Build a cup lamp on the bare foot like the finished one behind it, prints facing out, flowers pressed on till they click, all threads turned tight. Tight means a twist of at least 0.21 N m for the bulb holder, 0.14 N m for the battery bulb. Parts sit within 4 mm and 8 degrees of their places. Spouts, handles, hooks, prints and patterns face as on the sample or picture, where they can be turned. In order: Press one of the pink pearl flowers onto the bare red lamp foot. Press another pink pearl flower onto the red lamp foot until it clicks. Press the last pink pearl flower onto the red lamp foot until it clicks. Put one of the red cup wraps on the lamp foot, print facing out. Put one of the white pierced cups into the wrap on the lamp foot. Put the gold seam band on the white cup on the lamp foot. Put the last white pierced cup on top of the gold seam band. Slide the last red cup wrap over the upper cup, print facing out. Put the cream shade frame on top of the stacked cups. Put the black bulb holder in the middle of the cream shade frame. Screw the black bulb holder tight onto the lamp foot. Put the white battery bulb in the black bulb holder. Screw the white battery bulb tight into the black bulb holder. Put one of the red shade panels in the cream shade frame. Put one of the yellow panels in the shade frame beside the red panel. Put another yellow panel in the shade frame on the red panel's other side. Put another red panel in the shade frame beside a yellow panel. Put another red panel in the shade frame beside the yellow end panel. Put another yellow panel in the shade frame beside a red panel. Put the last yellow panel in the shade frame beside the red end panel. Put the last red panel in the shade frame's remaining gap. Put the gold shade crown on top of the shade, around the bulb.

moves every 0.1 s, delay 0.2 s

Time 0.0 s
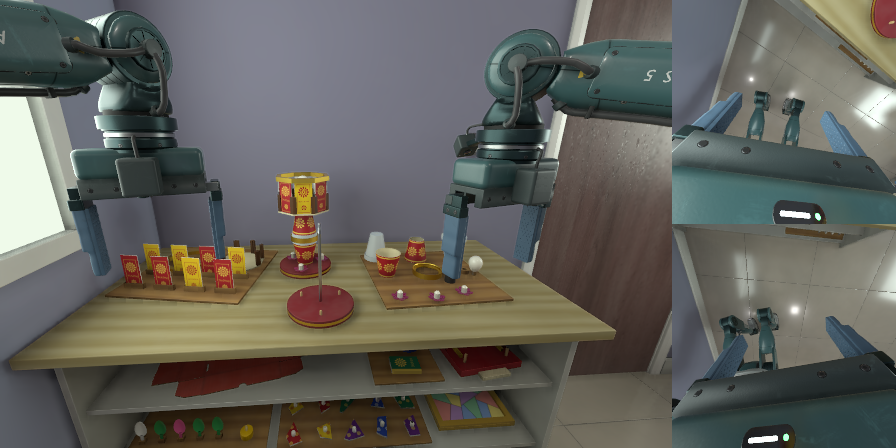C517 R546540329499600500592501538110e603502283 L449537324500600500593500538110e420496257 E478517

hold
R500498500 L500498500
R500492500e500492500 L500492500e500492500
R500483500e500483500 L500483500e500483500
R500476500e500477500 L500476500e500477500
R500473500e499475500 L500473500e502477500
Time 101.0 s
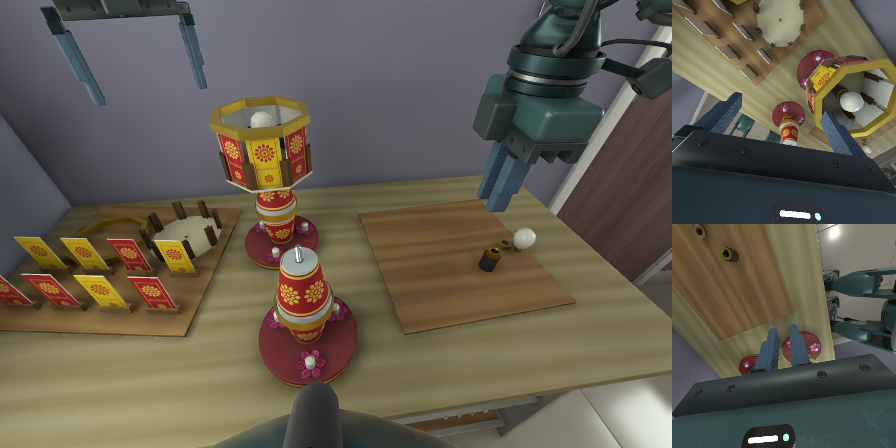C541 R554553313500600499495499400016e614501267 L451530351500600500588500548110e417488285 E502541

hold
hold
hold
hold
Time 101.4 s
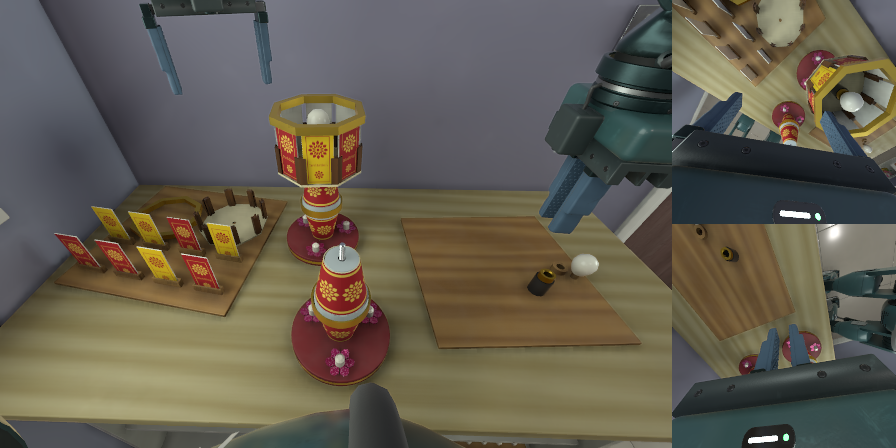C541 R561553308500600499487499401016e617501258 L461530354500600500591500541110e422488292 E506541

L499501507500497500500
L499502514500492500460
L498509522500484500460
L498515526500476500460e513516518
L497523529500470500460
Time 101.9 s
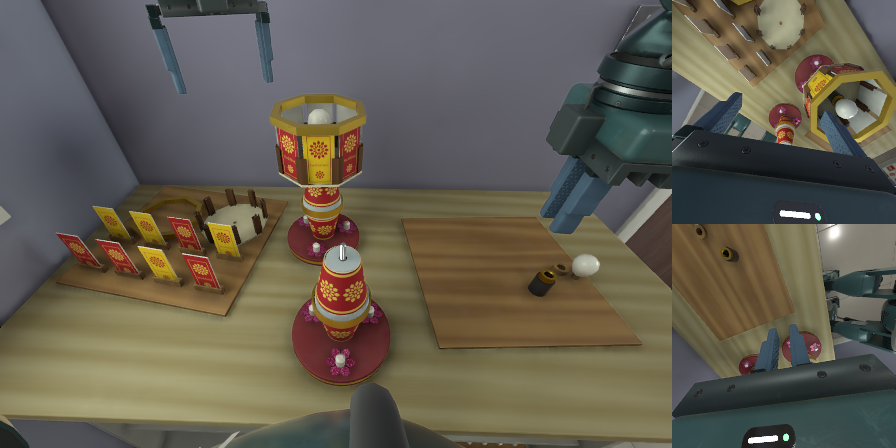C541 R561553308500600499487499401016e617501258 L460532360500600500586500551101e425491295 E506541

L496527530500466500460
L496531528501464500460e513525519
L496533526501464500462e511527518
L495536522500464500500e507528516
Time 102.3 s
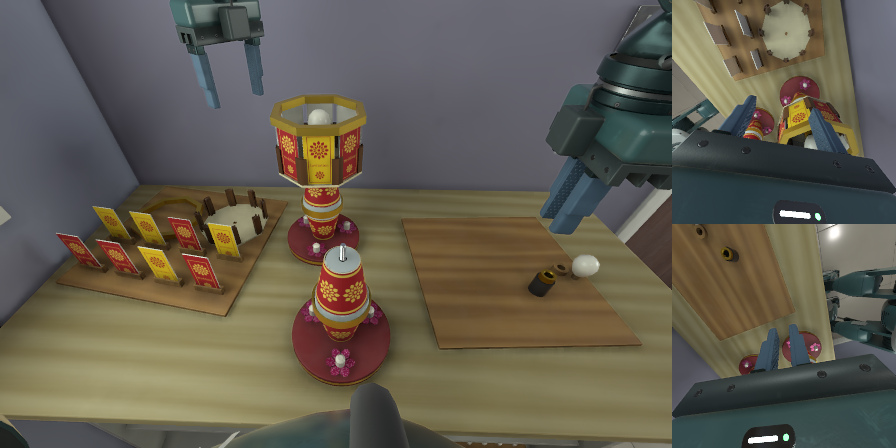C541 R561553308500600499487499401016e617501258 L459542372500600499553501585065e432500303 E506541

L495537518500465500500
L495539513501465500500
L495540508501464500500e490518506
L494542503500463500500
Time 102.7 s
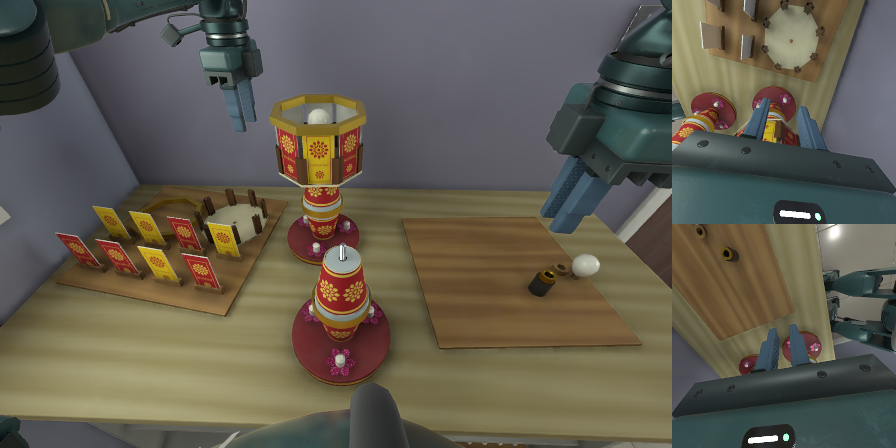C541 R561553308500600499487499401016e617501258 L457558379500600499505501600036e433510309 E506541

L495542499500464500500
L495541495500464500500e480513500
L495540492500464500500
L496540490501464500500
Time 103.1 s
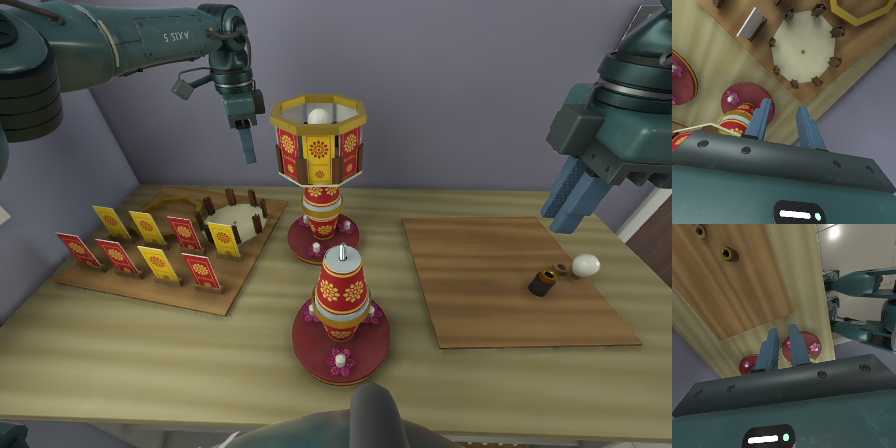C541 R561553308500600499487499401016e617501258 L455578379500600499448501585036e427517310 E506541

L497540489500465500500e484513499
L497537490500469500500e486516500
L497534493500475500500e491514500
L498527495500485500500
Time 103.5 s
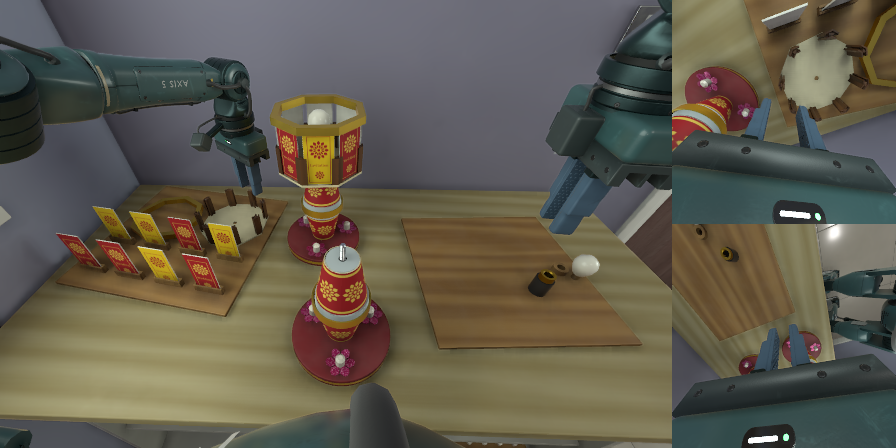C541 R561553308500600499487499401016e617501258 L454592375500600500418500557036e420522310 E506541

L499519497
L500510499500499500500
hold
hold
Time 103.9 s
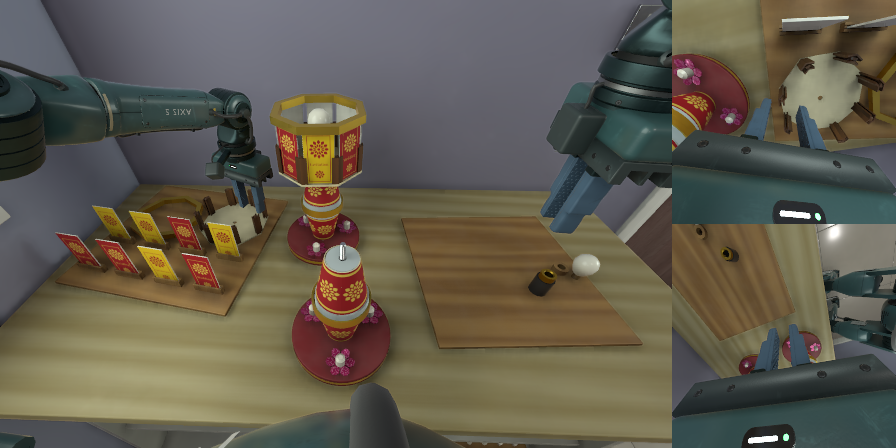C541 R561553309500600499487499401016e617501258 L453600374500600499411500545036e419525310 E506541

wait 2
L501508500500500500482
L502516499
L502522499
L501523499
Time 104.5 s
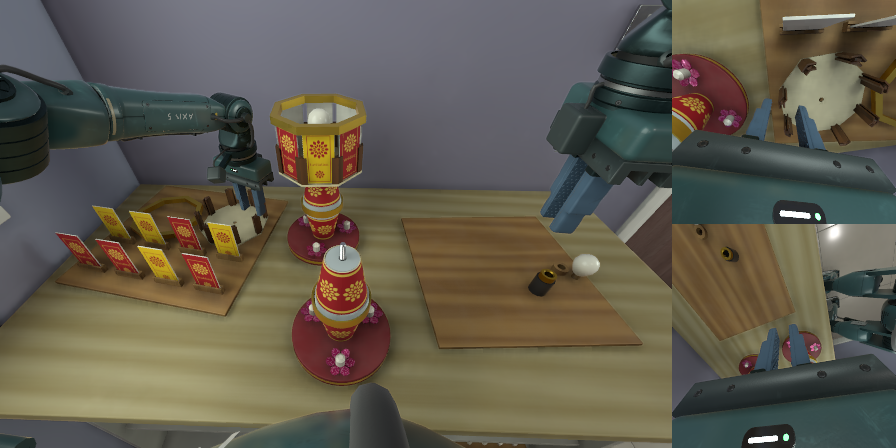C541 R561553308500600499487499401016e617501258 L453605374500600500411500545021e420527310 E506541

L500522500
L500518500
L500510500
hold
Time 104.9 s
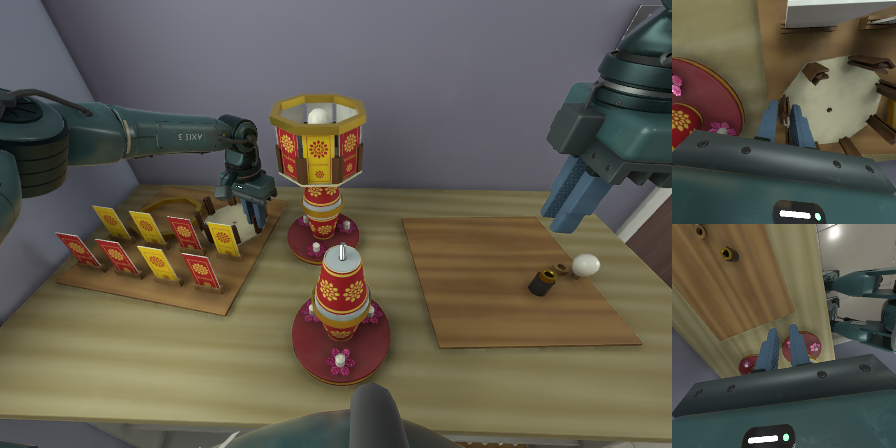C541 R561553308500600499487499401016e617501258 L454612373500600499411500545018e421532311 E506541

hold
L499499500500500500482
hold
L500500500
hold
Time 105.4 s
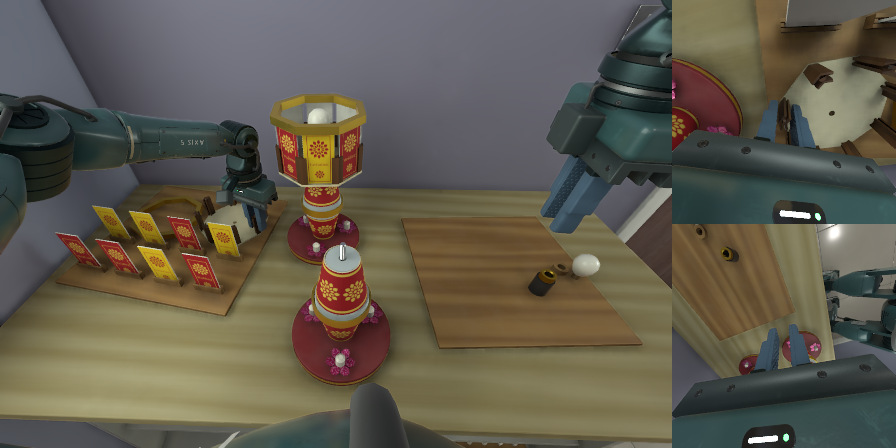C541 R561553308500600499487499401016e617501258 L454613373500600499411500545013e420532311 E506541

hold
hold
hold
L500491500
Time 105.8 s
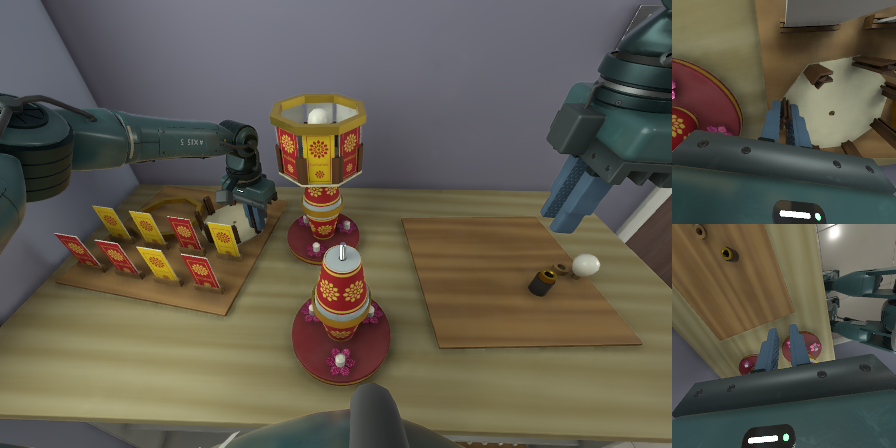C541 R561553308500600499487499401016e617501258 L454613373500600499411500545012e421532311 E506541

L500481499500501500500
L500465495500506500500
L500453490500511500500
L500442488500515500500e486467487
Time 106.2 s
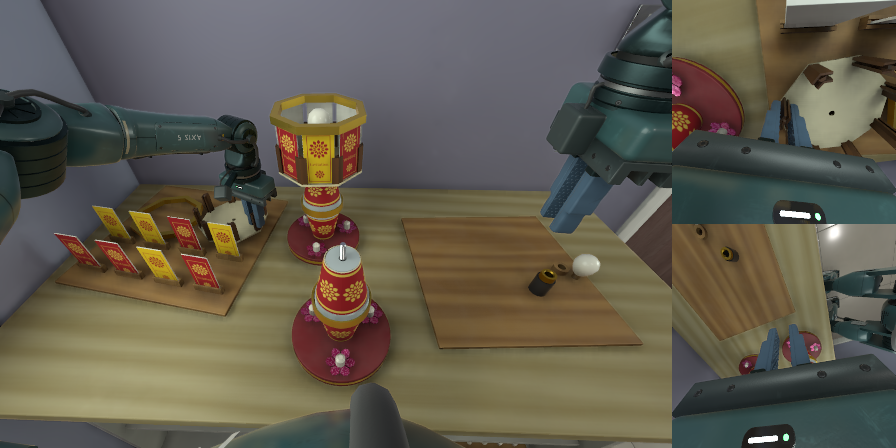C541 R561553308500600499487499401016e617501258 L453608373500600499411500546012e419528310 E506541

L499438486500517500500e488466486
L499437486500517500500
L499436485500517500500
L499436486499517500500
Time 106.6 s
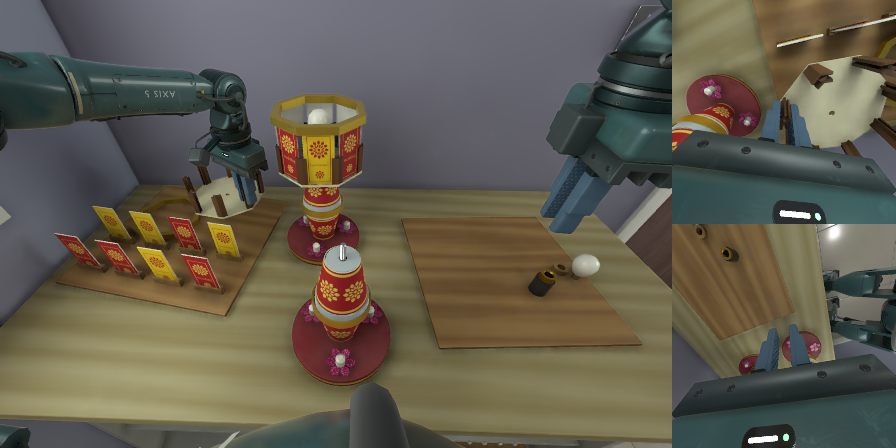C541 R561553308500600499487499401016e617501258 L453584368500600500423500564012e413515304 E506541

L500436486499517500500
L501437485500517500500
L502439483500517501500e502475487
L505442478500517501500e503475486
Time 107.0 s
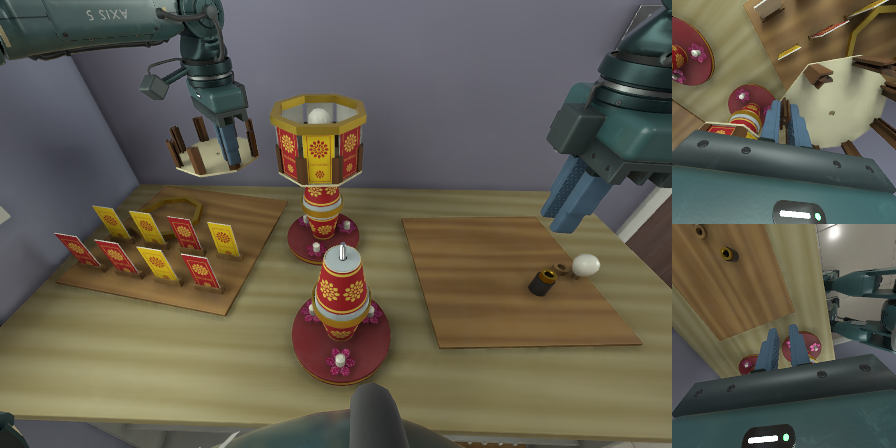C541 R561553308500600499487499401016e617501258 L453557362500600500442500581012e411505299 E506541

L510448472500517500500e502478486
L518463464500516500500e497483485
L524480458500515500500
L530492452499516500500
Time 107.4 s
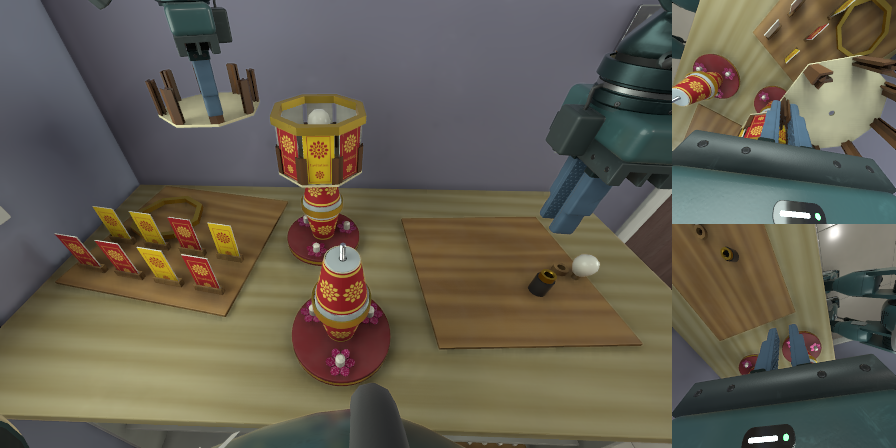C541 R561553308500600499487499401016e617501258 L456534351500600501464499593012e411496293 E506541

L533498448499517500500
L536500446500517500500
L537501444500517500500e504489492
L536501445499517500500e508487493
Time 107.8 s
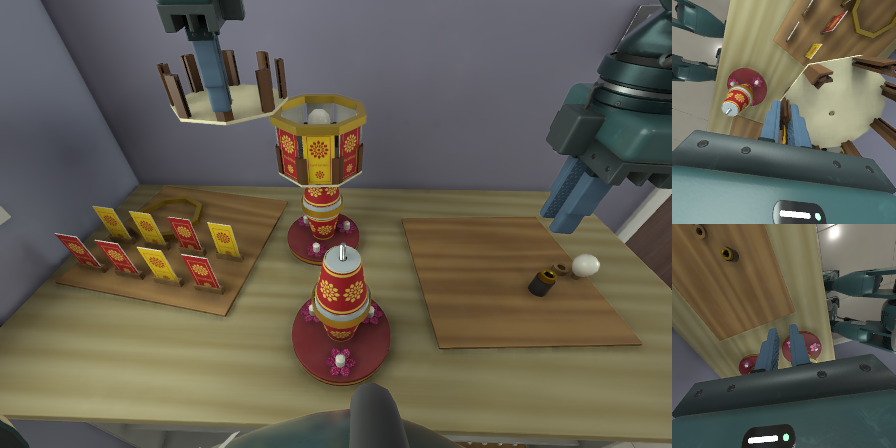C541 R561553308500600499487499401016e617501258 L468531331499600500487499599012e409492288 E506541

L536501445499518500500e512487495
L535503448500517499500e514489497
L531507453500515499500e516491499
L525521462499514499500e514496504
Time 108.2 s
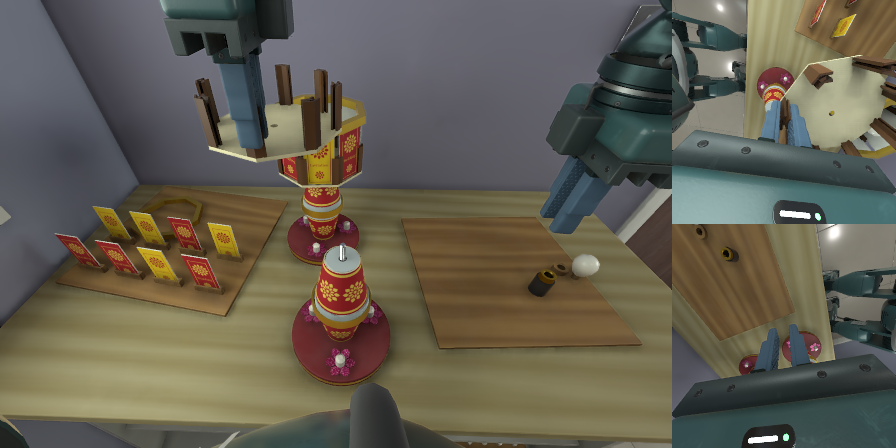C541 R561553308500600499487499401016e617501258 L483532308498600501512499599012e414487286 E506541

L519536472499514500500e511503509
L512546484499513500500e508510514
L507548492500512499500e505513515
L503538497500508499500
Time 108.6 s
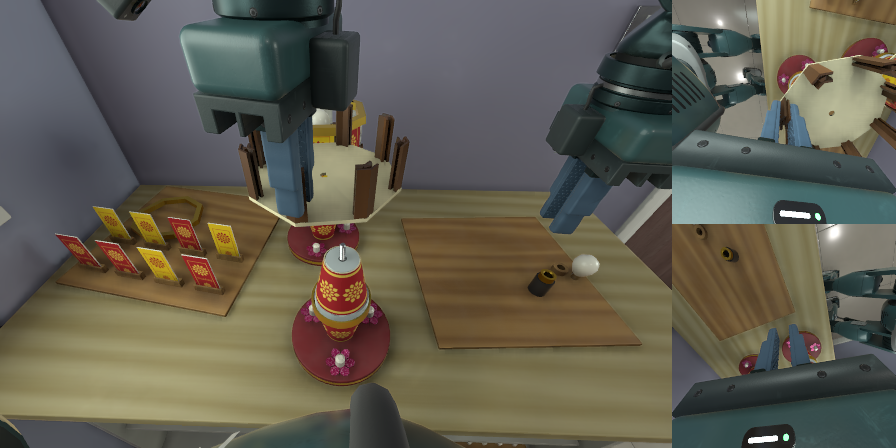C541 R561553308500600499487499401016e617501259 L492542294498600501533500595012e419487289 E506541

L500526499
L500512500
L500504500500500500500
hold
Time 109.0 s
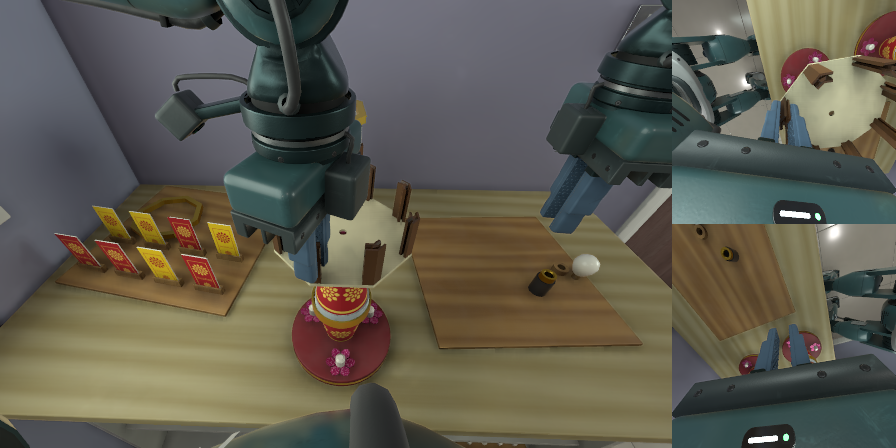C541 R561553308500600499487499401016e617501258 L494556292499600501541500591012e420491293 E506541

hold
hold
L500502500
L500504500
L500506500
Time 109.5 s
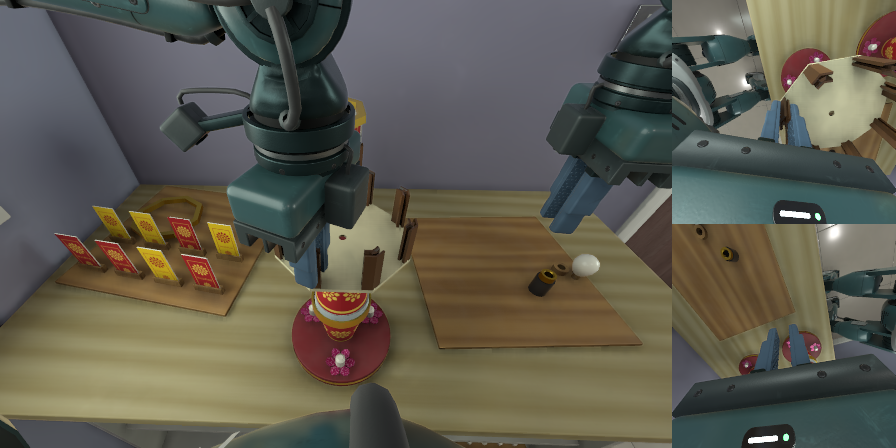C541 R561553308500600499487499401016e617501258 L494557292499600500542500591012e420491293 E506541

L500506500
L500506500
L500505500501500499500
hold
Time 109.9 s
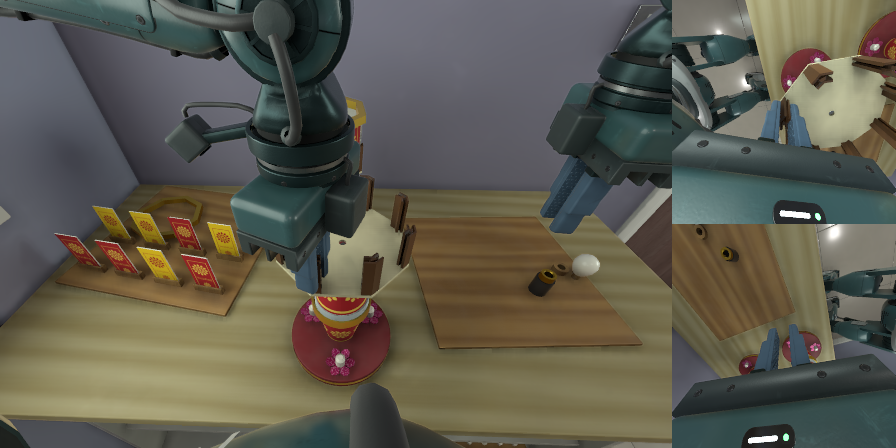C541 R561553308500600499487499401016e617501258 L494559292499600500542500591012e420492294 E506541

hold
L500500500
hold
L500501500
L500506500
L500511500
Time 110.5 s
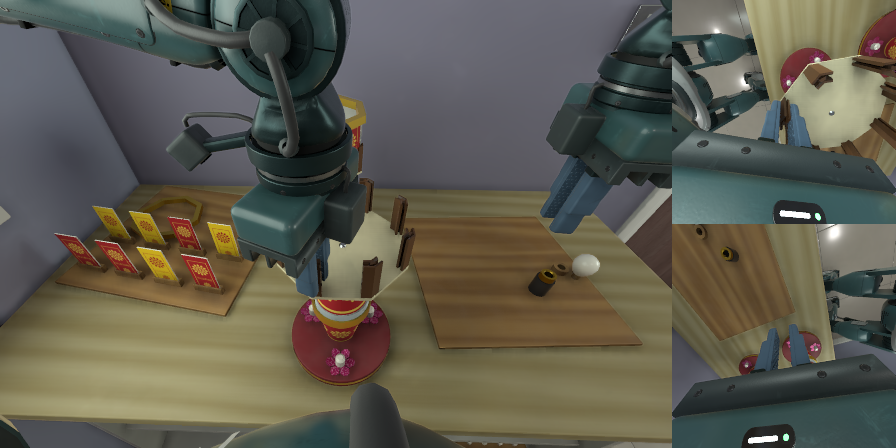C541 R561553308500600499487499401016e617501258 L494560292500600501542499591012e420492294 E506541

L500513500
L500511500500500500518
L500506500
hold
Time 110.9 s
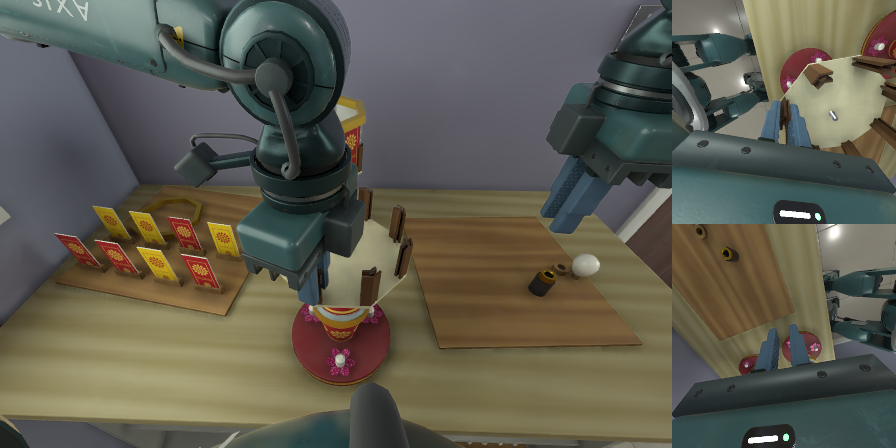C541 R561553308500600499487499401016e617501258 L494565292500600501542499591013e420494296 E506541

hold
hold
hold
R506502504 L500491500
R513505508500499500539 L500480500e498492493
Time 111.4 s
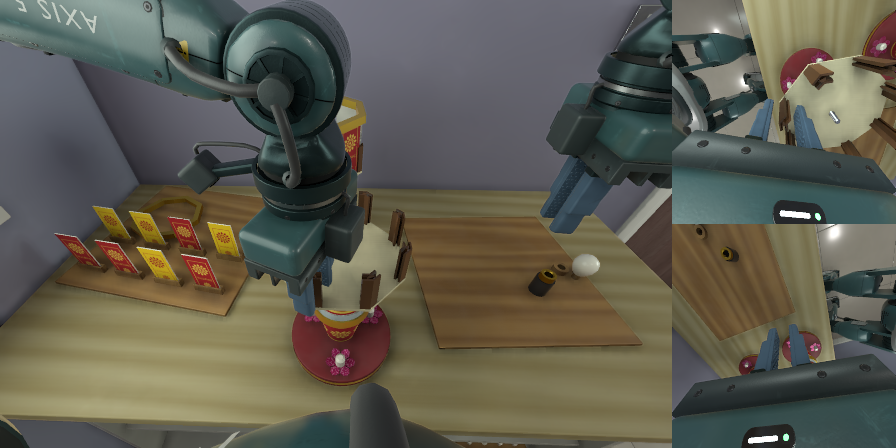C541 R561553308500600499487499401016e617501258 L494565292500600501542499591030e420494296 E506541

R523516514500497500500 L499470500e495489489
R530528518500496500500 L495466501501501500500e490491488
R534537522500495500500 L480473504503505498500e474499485
R535542523500494500500 L465484508506509497470
